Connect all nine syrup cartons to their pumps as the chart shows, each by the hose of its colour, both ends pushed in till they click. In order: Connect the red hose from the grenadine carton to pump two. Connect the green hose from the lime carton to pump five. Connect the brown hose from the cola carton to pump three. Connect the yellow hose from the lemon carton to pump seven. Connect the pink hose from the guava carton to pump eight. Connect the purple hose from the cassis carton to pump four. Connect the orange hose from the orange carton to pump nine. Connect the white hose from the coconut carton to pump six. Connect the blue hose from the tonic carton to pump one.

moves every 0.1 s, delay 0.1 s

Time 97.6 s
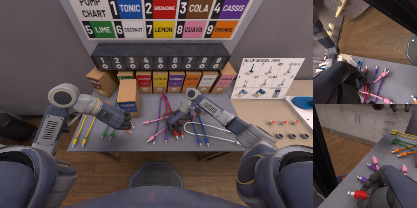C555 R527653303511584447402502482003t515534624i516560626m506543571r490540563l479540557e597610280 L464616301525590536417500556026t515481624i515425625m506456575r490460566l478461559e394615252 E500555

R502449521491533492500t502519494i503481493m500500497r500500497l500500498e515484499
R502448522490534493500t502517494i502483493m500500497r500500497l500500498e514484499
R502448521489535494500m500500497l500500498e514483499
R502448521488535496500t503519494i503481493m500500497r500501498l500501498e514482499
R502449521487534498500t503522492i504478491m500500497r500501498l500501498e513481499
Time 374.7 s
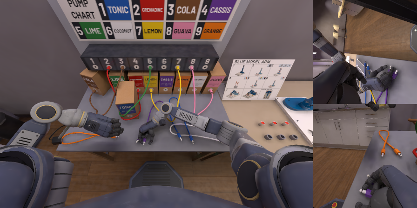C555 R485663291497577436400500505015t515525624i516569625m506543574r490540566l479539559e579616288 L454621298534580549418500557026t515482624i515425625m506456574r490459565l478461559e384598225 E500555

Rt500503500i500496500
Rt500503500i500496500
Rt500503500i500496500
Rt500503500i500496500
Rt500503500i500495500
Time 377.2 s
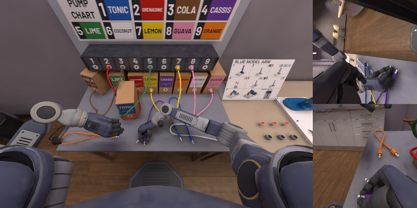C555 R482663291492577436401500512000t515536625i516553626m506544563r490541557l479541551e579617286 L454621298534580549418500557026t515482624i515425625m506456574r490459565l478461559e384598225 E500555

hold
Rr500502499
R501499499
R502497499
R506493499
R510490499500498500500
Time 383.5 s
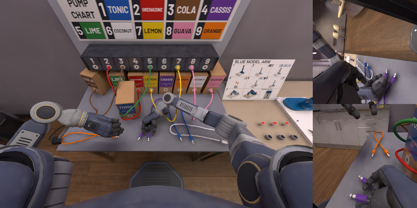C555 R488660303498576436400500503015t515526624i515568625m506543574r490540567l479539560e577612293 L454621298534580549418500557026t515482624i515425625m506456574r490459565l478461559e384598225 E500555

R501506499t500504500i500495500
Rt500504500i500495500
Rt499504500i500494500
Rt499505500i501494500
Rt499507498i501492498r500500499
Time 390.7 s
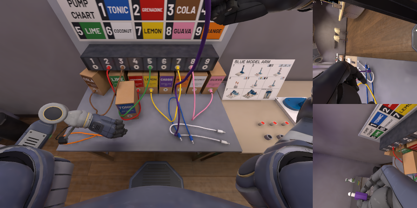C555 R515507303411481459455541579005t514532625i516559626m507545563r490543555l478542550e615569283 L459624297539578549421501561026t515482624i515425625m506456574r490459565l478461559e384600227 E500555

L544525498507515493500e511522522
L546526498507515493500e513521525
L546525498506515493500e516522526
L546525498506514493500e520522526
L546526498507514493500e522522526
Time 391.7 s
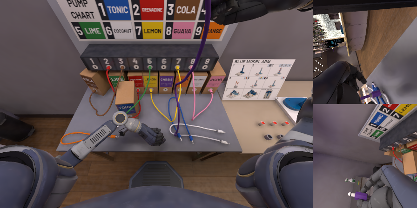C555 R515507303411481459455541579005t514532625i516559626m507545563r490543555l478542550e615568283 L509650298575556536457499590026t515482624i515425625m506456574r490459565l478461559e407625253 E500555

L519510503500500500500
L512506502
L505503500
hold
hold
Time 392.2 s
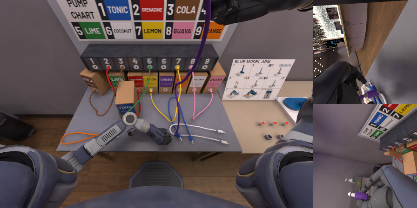C555 R515507303411481459455541579005t514532625i516559626m507545563r490543555l478542550e615568283 L515654299575556535458499591026t515482624i515425625m506456574r490459565l478461559e411627256 E500555

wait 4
L499499500
hold
hold
hold
L506503498t500496500i500505500
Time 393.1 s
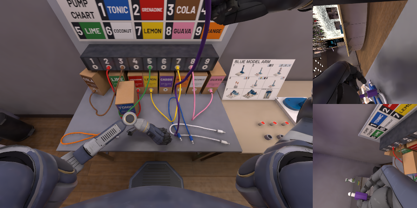C555 R515507303411481459455541579005t514532625i516559626m507545563r490543555l478542550e615568283 L515654299575556536457499590026t515482624i515425625m506456574r490459565l478461559e411627256 E500555

L514506498
L519507500t500496500i500505500
L520507501501500501500t500496500i500505500
L517505503i500505500
L513502504500500500500t500497500i500505500
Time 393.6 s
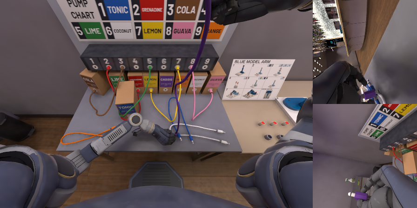C555 R515507303411481459455541579005t514532625i516559626m507545563r490543555l478542550e615568283 L524657300574556536458499591017t515476624i515431625m506456574r490459565l478461559e418629260 E500555

L508500503t500496500i500505500
Li500505500
Lt500496500i500505500
Lt500496500i500505500
Lt500496500i501505500
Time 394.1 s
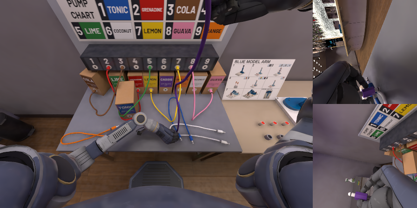C555 R515507303411481459455541579005t514532625i516559626m507545563r490543555l478542550e615568283 L527657301574556536458499591009t515472624i515438626m506456574r490459565l478461559e419629262 E500555

Lt500501500i500503500
Lt500494498i501507497m500500499
L500498499t501486496i502514495m500500497r500500497l501500497
L500489499t502480494i503517493
L499479499m500500497r500500497e495495510
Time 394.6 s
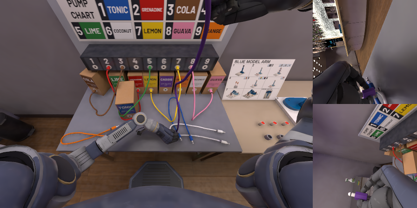C555 R515507303411481459455541579005t514532625i516559626m507545563r490543555l478542550e615568283 L527657301575556536458499591006t515470624i516442625m506456573r490459565l479461559e419629262 E500555

L498473500499499501500i503517493m500500497r500500497l501500498
L497471501498498504500m500500497l500500498
R499502499500501499500 L494473502494495512500m500500497r500500497l500500498
R500508499500502497500 L490477504488490521500m500500497l500500498
R502523500499506493500e510499482 L488480506485487525500m500500497r500499497l500499498
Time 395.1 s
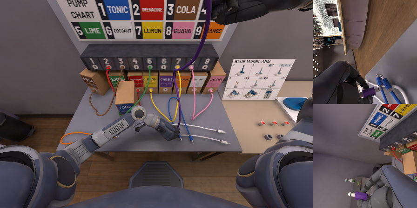C555 R515507303410481459455541580005t514532625i516559626m507545563r490543555l478542550e615568283 L525644302568564536454499589005t515469624i516442625m506456568r490459560l479461555e417624271 E500555

R504537500498510488500 L488481508483486525500
R505544500498511485500 L488481508481486525500m500500497l500499498
R505546500497512485500t503522492i503480492 L487482508479486525500r499499498e516465541
R504547501498512484500t504524491i504476490 L487483510478485524500e516467534
R503546501498511484500t504528489i505473488 L487483510478485522500e516472526
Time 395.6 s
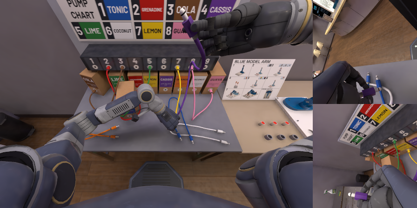C555 R517527304403500476479551584005t514532625i516559626m507545563r490543555l478542550e622569270 L517635306521596519434500575005t515469624i516442625m507456564r490458557l478459552e422607296 E500555

R502546501498511484500t505530487i506470486 L486483509478485520500
R502546501499510483500t505533485i507468483 L486484509479482517500
R502546501499509483500t506535484i507466482e504482483 L485485506484475512500
R502546501499509483500 L484486503491469509500
R502546501499509483500 L484487501495465507500e472500489
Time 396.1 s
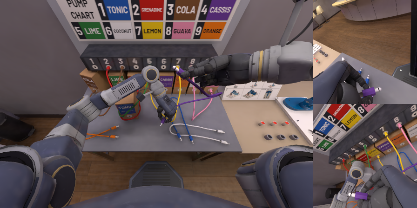C555 R519557307405532496515554583004t513533624i516559626m507545563r490543555l478542550e626561256 L507625309488597478409498541005t515469624i516442625m507456563r490458556l478459551e422597303 E500555

R502546501498508483500 L484487500496464506500
R502546502498507482500 L485487500496464506500
R502546503498506482500e492474522 L485487501495464505500
R502546503498506483500e489485534 L484487501494464504500t504481494m500499499r500499500l500499500
R502543502498505484500e487498541 L484486500493464503500
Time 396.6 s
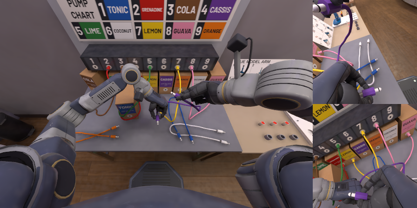C555 R521582309419558506540548578004t513533624i516559626m507545563r490543555l478542550e624551260 L501619310496594465402489482005t514469624i516442625m507456563r490458556l478459551e411598297 E500555

R501529501499503489500e489502531 L484486500493465503500
R500514500499502494500 L484487500492465502500
R500505499t505531486i506469484 L484487499492465501500
Rt504524491i504476490m500501499 L483487498492465500500
R500499498500500499500t503517495i503483494 L483487498492465499500e485498486
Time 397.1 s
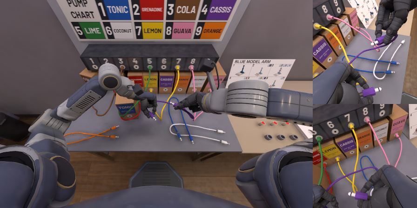C555 R522596310430571508552542574004t513533624i516559626m507545563r490543555l478542550e620550272 L493611310520588457435479427006t515469624i516442625m507455563r490457556l478458551e400598288 E500555

L483487499493465498500e487496487
Ri502482493 L483487499493465498500e490496490
Rm500499501 L484487497493465497500
R500500499 L484487497494465495500
L484487497494465495500
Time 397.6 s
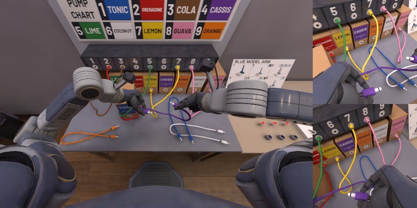C555 R522596310431572508552542574005t513532625i517559626m507546562r490543555l478542550e620550273 L485604310549581469492469405006t515469624i516442625m507455563r490457556l478458551e394598281 E500555

L485487497495466494500e494491500
Rt504518494 L486487496496467494500e487477501
L487489496497471494500e484466500
L490491497498477495500e484465500
L495495498499487497500e492478501
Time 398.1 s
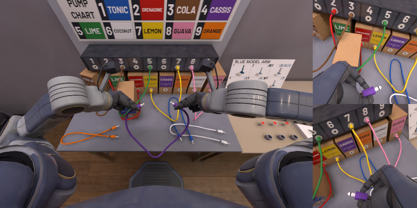C555 R522596310431572508552542574004t514532625i517559626m507545563r490543555l478542550e620550273 L477597310569573501544460420006t516469624i516442625m507455563r490457556l478458551e388589280 E500555

hold
L500500500499500500500
hold
L500499499
hold
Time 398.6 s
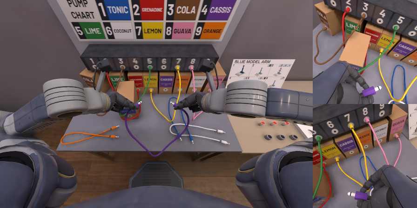C555 R522596310431572508552542574004t514532625i517559626m507545563r490543555l478542550e620550273 L476596310570571508552457426006t516469624i516442625m507455563r490457556l478458551e386584280 E500555

hold
L500500498t501481494i503516494
R499500499 L501500498
Rt504518494
L500499499
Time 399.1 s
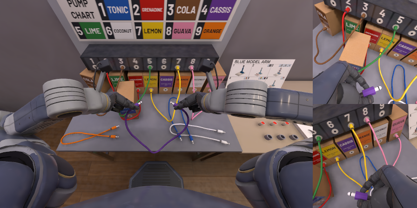C555 R522596310431572508552542574004t514532625i517559626m507545563r490543555l478542550e620550273 L476596310570571508552457426005t516469624i516442625m507455563r490457556l478458551e386584280 E500555

hold
hold
hold
hold
hold
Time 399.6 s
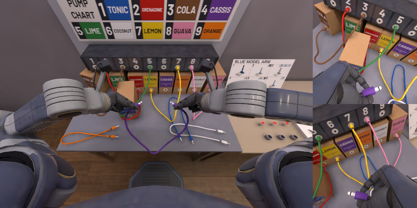C555 R522596310431572508552542574005t515532625i517559626m507545563r490543555l478542550e620550273 L476596310570571508552457426005t516469624i516442625m507455563r490457556l478458551e386584280 E500555

hold
hold
hold
R496501502500505500500e494505516 L499501506500497500500
R492504507500511501500e484508532 L497502514499493500500
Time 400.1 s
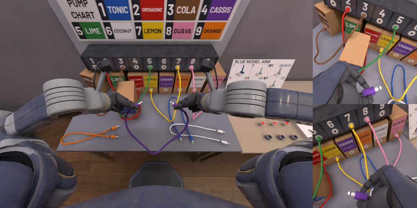C555 R522596310431572508552542574005t515532625i517559626m507545563r490543555l478542550e620550273 L476596310570571508552457426005t516469624i516442625m507455563r490457556l478458551e386584280 E500555

R486508515499520501500e469496550 L495505526497488499500
R482510521499526501500e453495560 L494506535496484498500
R482510519500523501500t505520493i502481493e454534556 L494506533496485498500
R487510515500518501500e460574541 L495504526497488499500
R491510512499516501500t504523492i502478491e460581526 L497503522498489499500
